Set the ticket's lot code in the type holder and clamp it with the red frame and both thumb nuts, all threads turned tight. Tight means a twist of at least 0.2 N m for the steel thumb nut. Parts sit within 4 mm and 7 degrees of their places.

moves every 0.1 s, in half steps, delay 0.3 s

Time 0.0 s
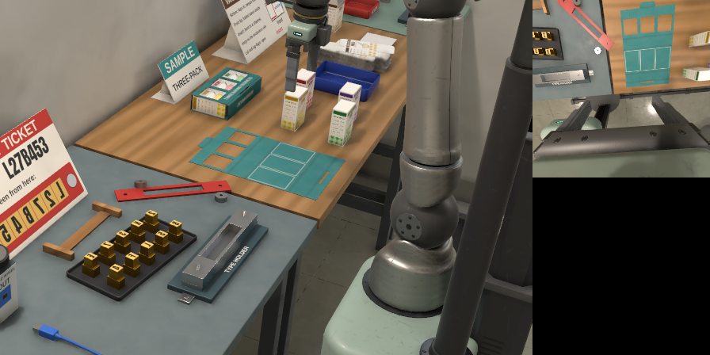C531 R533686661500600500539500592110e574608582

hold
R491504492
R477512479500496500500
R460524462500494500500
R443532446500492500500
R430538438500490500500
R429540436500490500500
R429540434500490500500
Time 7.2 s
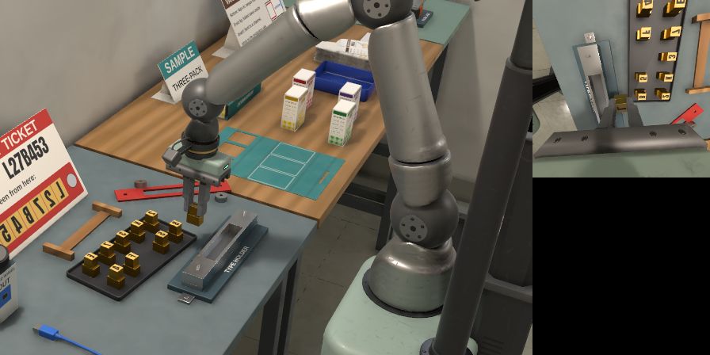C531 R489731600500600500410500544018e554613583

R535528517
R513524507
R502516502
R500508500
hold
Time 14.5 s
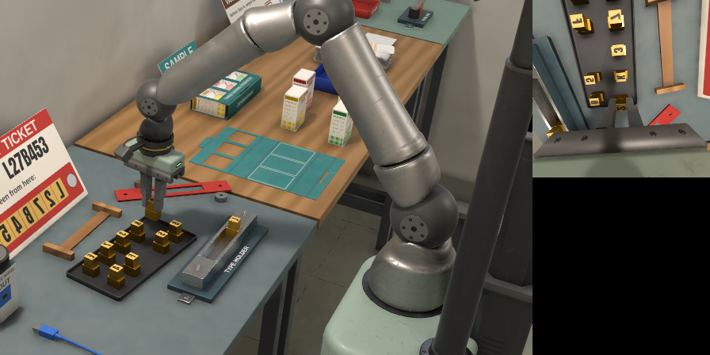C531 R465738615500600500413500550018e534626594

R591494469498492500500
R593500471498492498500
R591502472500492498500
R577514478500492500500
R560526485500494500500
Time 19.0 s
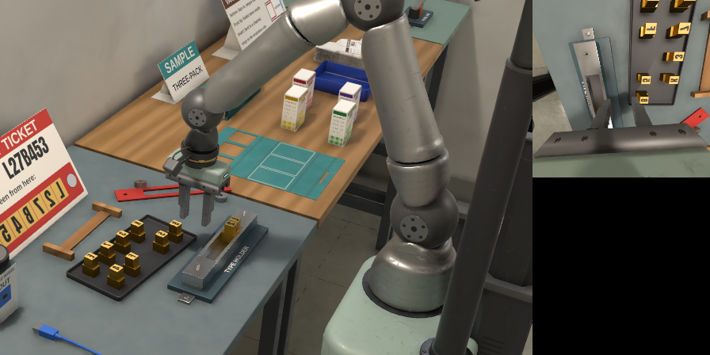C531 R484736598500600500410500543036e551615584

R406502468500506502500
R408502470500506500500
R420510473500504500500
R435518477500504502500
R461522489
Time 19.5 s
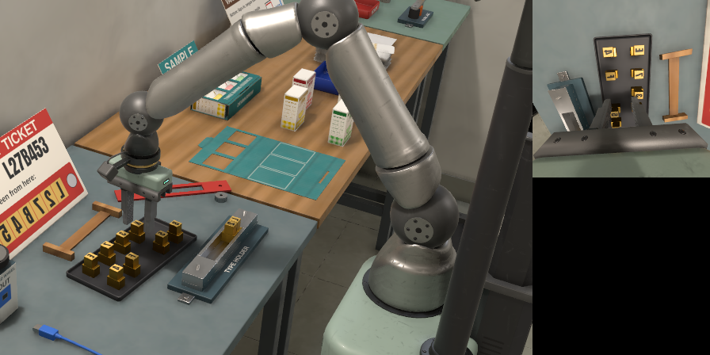C531 R461736590500600500412500548036e534624584

R487520495
R500514500
R500508500
R500504502
hold
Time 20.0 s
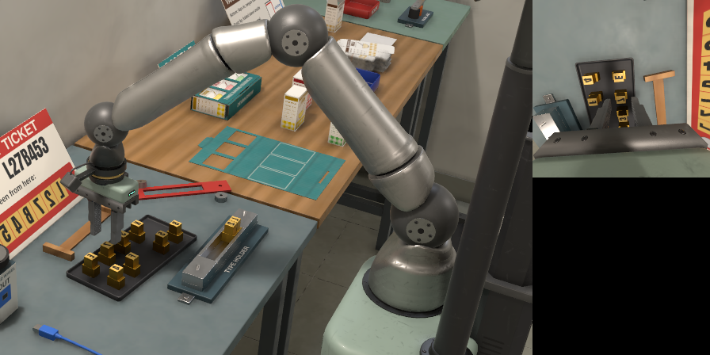C531 R447740585500600500414500550036e523632583

hold
hold
R500514498
R500528498
R500532500
R500526500
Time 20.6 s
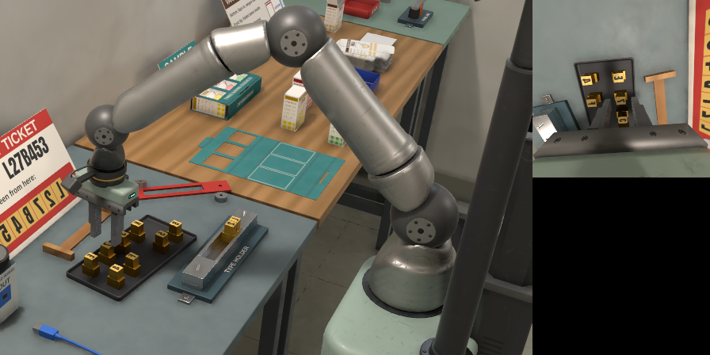C531 R447741586500600500414500550036e522633583

R502514500
R500504500
hold
R500500500500500500464
hold
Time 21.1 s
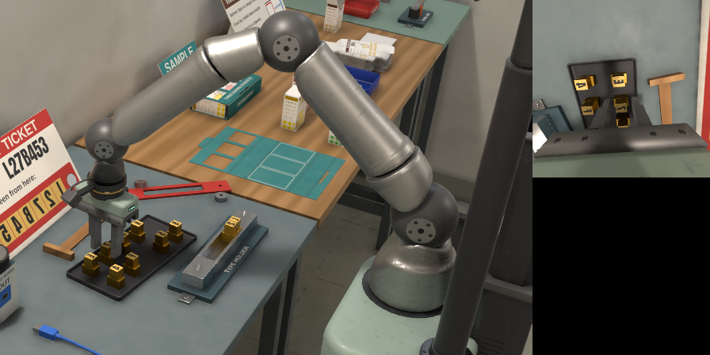C531 R447748585500600500413500550036e520635584

hold
hold
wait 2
R500480500
R502458500
R512432502
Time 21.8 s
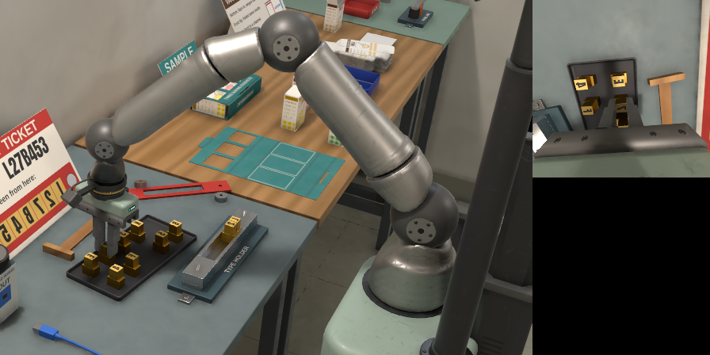C531 R447748585500600500413500550018e520635584

R529422508500498500500
R558438515500496498500
R584466520500494498500
R597488525500494500500
R601496523500494500500
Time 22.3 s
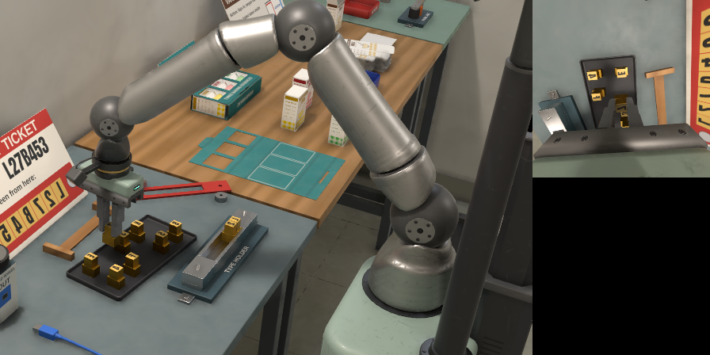C531 R449737586499600500413500550018e527628583

R599500523500492498500
R599500523500492498500
R601498525500494500500
R597500525500494500500
R585512522500494498500
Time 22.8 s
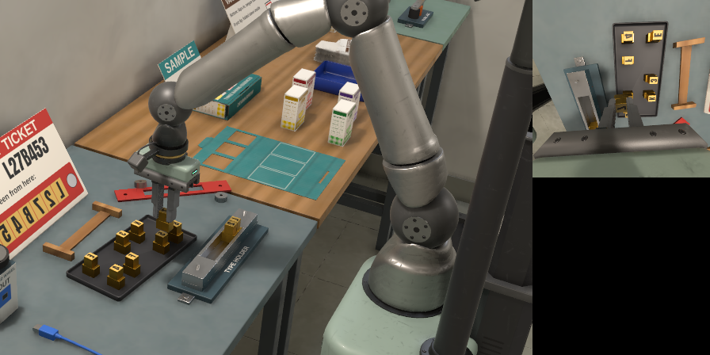C531 R473731592499600500411499545018e546616583

R567526521500496498500
R540528514
R515522507
R503514505
R502508502
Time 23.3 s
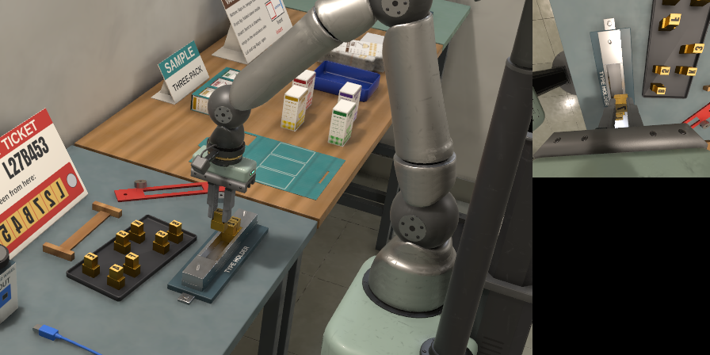C531 R499734599500600500408500539018e561611581

hold
hold
hold
hold
hold
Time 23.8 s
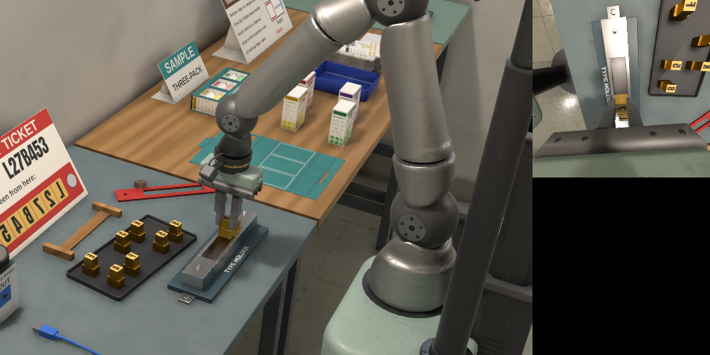C531 R502737600500600500408500539018e560611582

R500502500
R500506500
R500508500
R500508500
R500508500
R500510500
R500510500
R500508502
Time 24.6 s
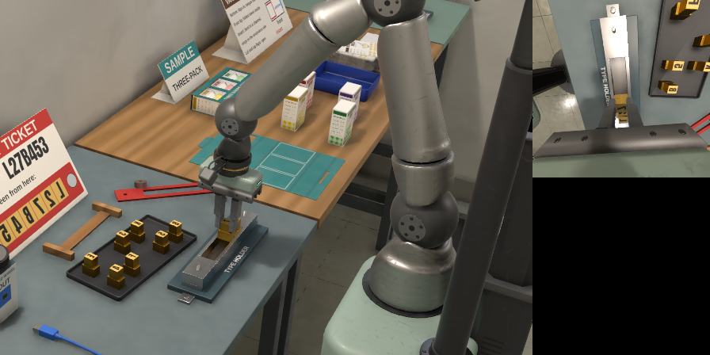C531 R502739600500600500408500539018e558612583

R502508502
R502508502
R502508502
R501508504
hold
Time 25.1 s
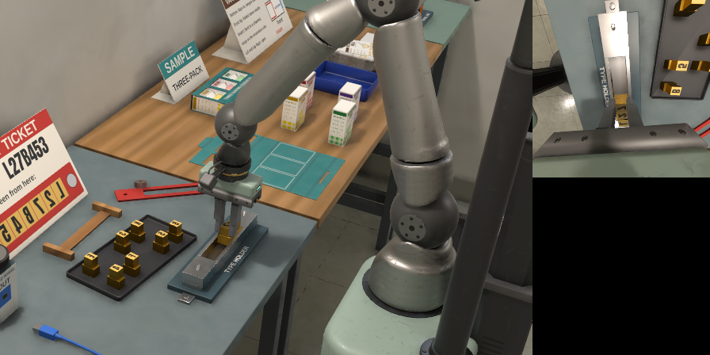C531 R502742600500600500408500539018e556613584

hold
hold
R500500500500500500518
hold
hold
R500500500
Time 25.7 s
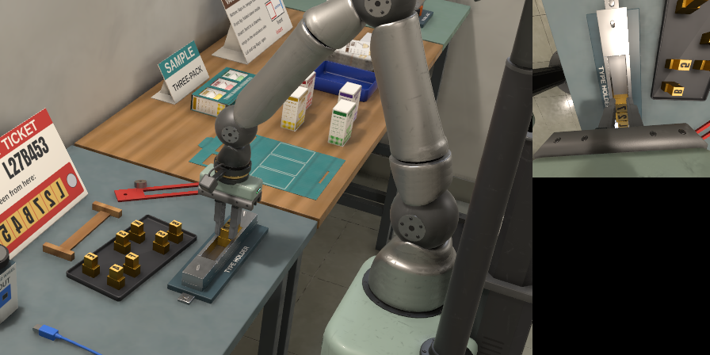C531 R502743601500600500408500539018e555613585

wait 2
R500484500
R496468501
R470464509500504500500
R437470519500508500500
R418484523500512500500e453518511
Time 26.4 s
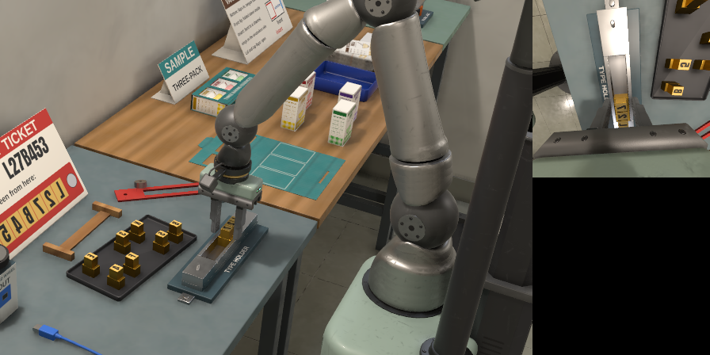C531 R502742601500600500408500539036e556613584

R414496524500512500500
R421510522500510500500
R437520519500510500500
R464522509
R487520504
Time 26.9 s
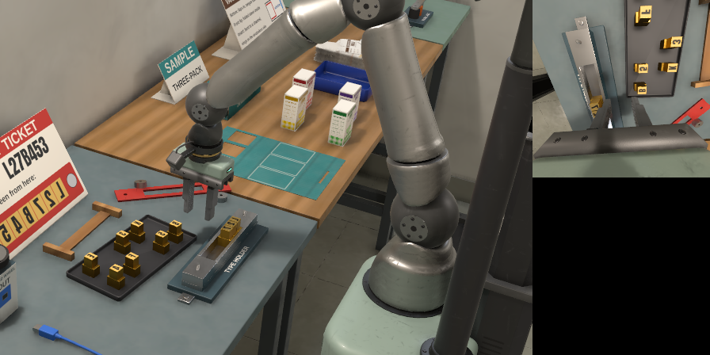C531 R485736605500600500411500546036e549616586

R498514502
R500508500
hold
hold
hold
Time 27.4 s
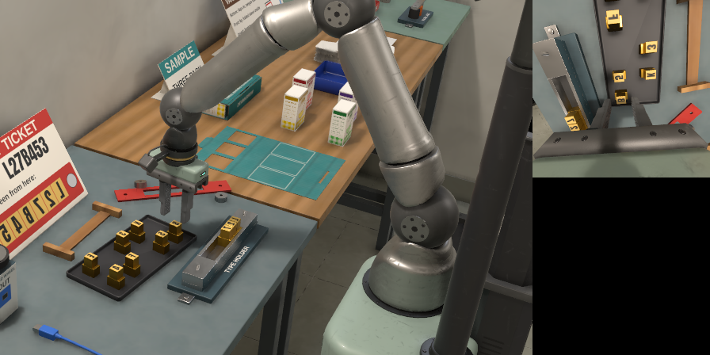C531 R476741608500600500413500550036e540621589

R500516500
R500528498
R500532500
R502526500
R502516500
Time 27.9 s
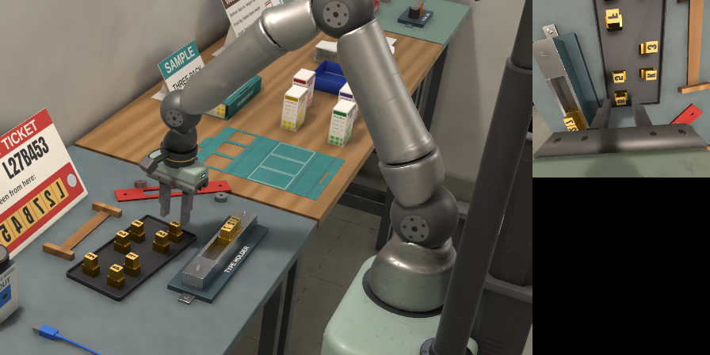C531 R477742608500600500413500550036e540621590

hold
hold
R500500500500500500464
hold
hold
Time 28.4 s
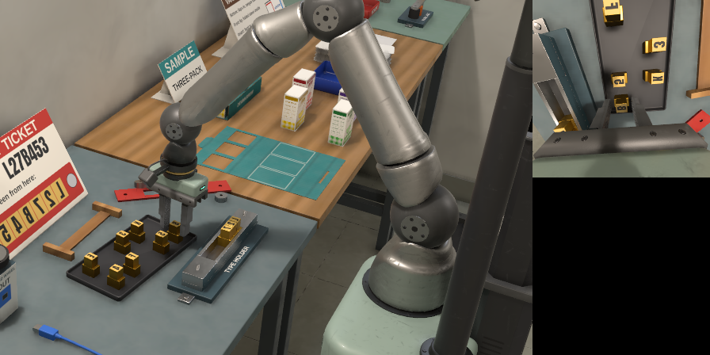C531 R477748608500600500413500550036e537623591

hold
hold
hold
R500478500
R502454498
R514428490500498500500
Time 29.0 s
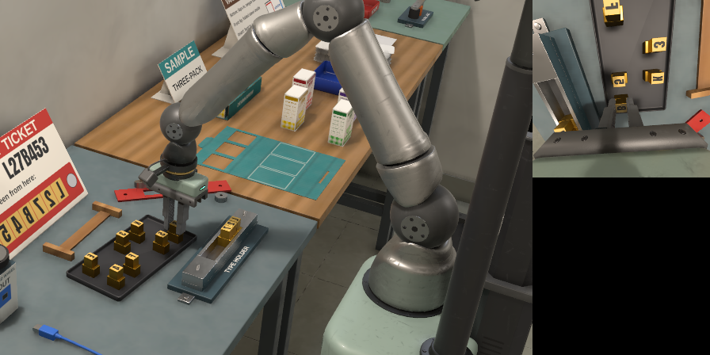C531 R477748608500600500413500550018e537623591

R532420480500496500500
R562442465500490500500
R582474455500486500500
R584502455500486500500
R574520463500490498500
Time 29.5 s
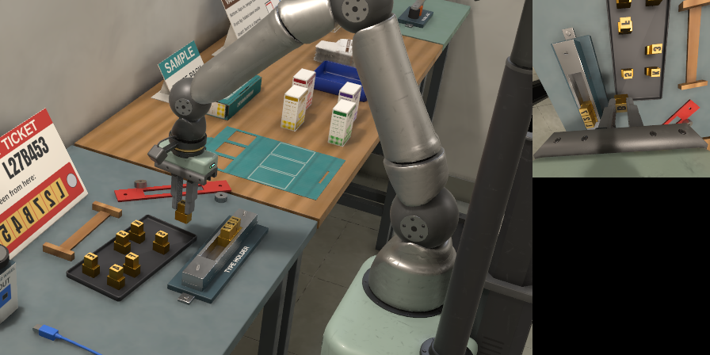C531 R482732605499600500412499548018e547617586

R545528480498494498500
R517526495
R502518502
R500508502
R500502500
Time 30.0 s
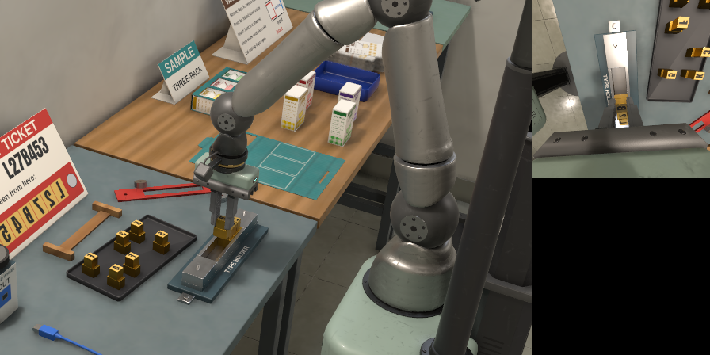C531 R500735596500600500408500539018e560611580

hold
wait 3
R500502500
R500504500
R500508500
R500508500
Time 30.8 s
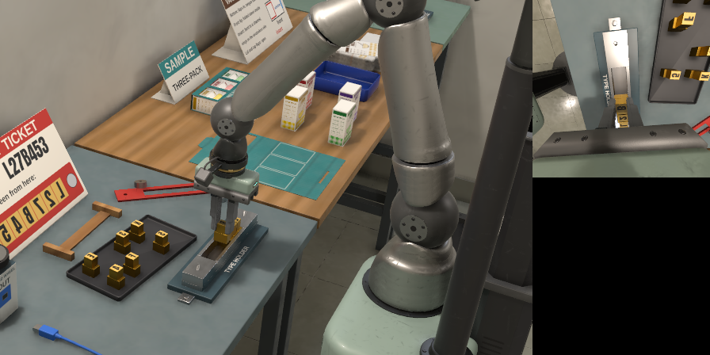C531 R500737596500600500408500539018e558611581

R500508500
R500510500
R500510500
R502508502
R502508502
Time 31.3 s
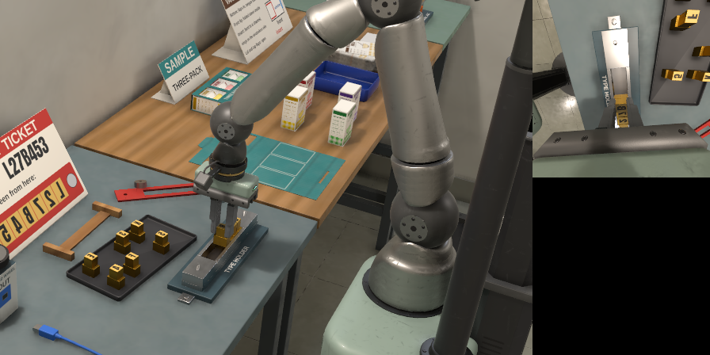C531 R500739596500600500408500539018e557612582

R502508502
R502508502
R502508502
R500506502
hold
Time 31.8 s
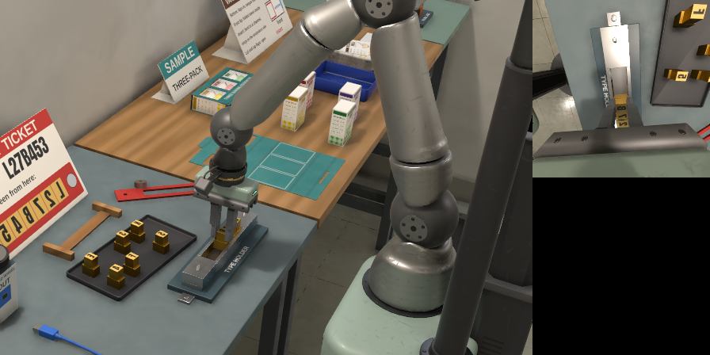C531 R500742597500600500408500539018e555613583

R500500502502500500500
hold
hold
R500500502500500500518
hold
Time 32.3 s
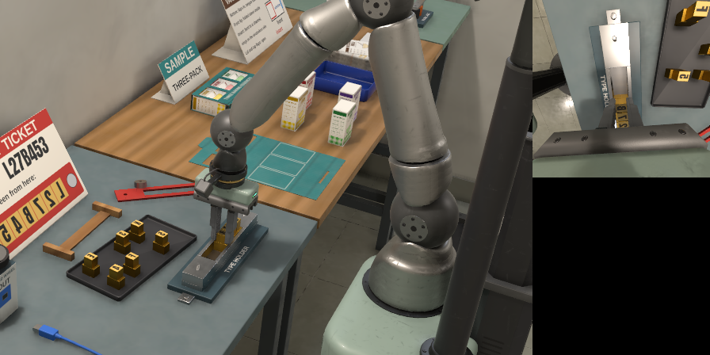C531 R500743597500600500408500539018e554613583

hold
hold
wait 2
R500480500
R495462495
R466462477500502500500
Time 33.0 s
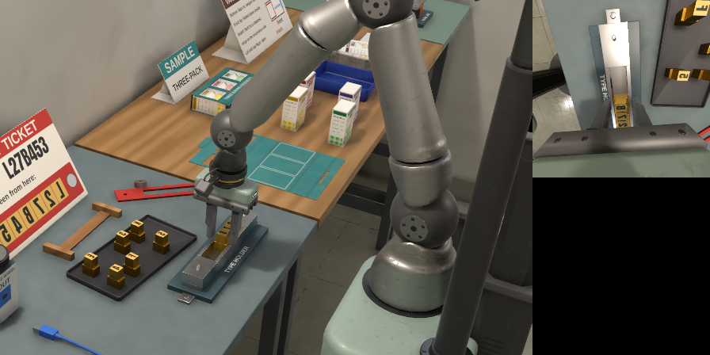C531 R500743597500600500408500539036e554613583

R433476459500506500500
R416488449500506500500
R410496446500506500500
R408500446500508500500
R408502446500508500500
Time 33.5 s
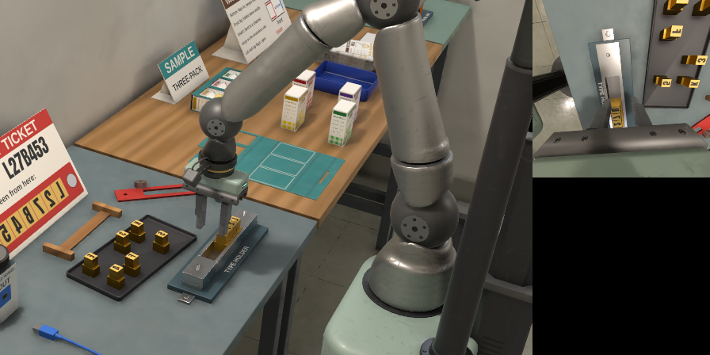C531 R493736592500600500409500541036e555613580

R410500446500506502500
R412502447500506502500
R420508452500506500500
R433516459500506500500
R460522476
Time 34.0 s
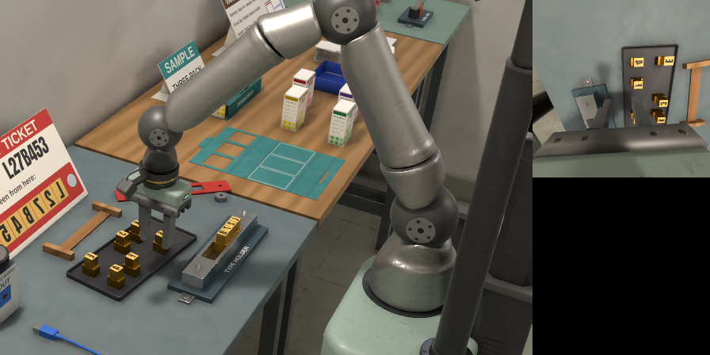C531 R468736577500600500412500547036e538620578

R485522491
R496516499
R500510500
hold
hold
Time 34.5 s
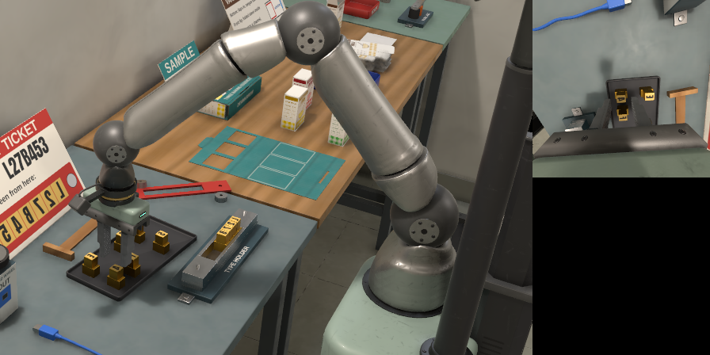C531 R453740568500600500413500550036e526628575

hold
R500514500
R500528498
R500532498
R502526500
